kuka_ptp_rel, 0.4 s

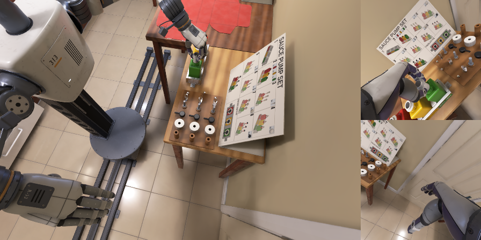R joints 17 111 12 114 105 -74 28, 430 -396 1193, 0 0 -100, 100 0 0, 96, tips 15 -12 123, 21 106 124, 4 106 125, -13 107 122, -28 104 102. L joints 84 58 -76 114 63 -68 43, 570 214 1002, 6 0 -100, -96 26 -6, 15, tips 14 -30 124, 24 -59 126, 6 -61 125, -10 -43 56, -22 -42 51. Torso joints 657. Base. Camera 656 -356 1626, -12 38 -92, 97 23 -3

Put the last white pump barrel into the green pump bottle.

L: PTP_REL {A1 -1.21, A2 0.07, A3 -0.41, A4 0.15, A5 -1.31, A6 0.98, A7 0.48}
L: GRIP(0.3)
